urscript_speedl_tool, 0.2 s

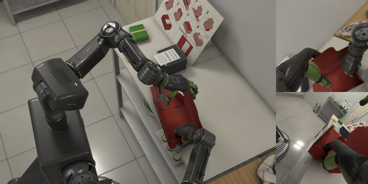R 160 1357 752, -1 100 3, -45 -4 89, 4, tips 17 38 122, 24 59 124, 6 56 123, -10 43 55, -22 42 51. L 149 1158 835, 15 99 3, -97 15 -21, 96, tips 15 11 123, 20 -97 126, 4 -106 125, -13 -106 122, -28 -102 103. Base. Camera 2244, -2 80 60, 100 2 0

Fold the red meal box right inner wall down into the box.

speedl(in_tool([0.004, 0.002, 0.018, 0.10, 0.00, -0.01]), a=5) # right
rq_move(255) # right
set_thumb([0.010, -0.003, 0.002]) # right
set_index([0.001, 0.006, 0.004]) # right
set_middle([0.000, 0.000, 0.000]) # right
set_ring([0.000, 0.000, 0.000]) # right
set_little([0.000, 0.000, 0.000]) # right
speedl(in_tool([0.000, -0.021, 0.001, 0.00, 0.00, 0.00]), a=5) # left
rq_move(0) # left
set_thumb([0.000, 0.000, 0.000]) # left
set_index([0.000, 0.005, 0.006]) # left
set_middle([0.000, 0.000, 0.000]) # left
set_ring([0.000, 0.000, 0.000]) # left
set_little([0.000, 0.000, 0.000]) # left
set_base([0.000, 0.000, 0.00])
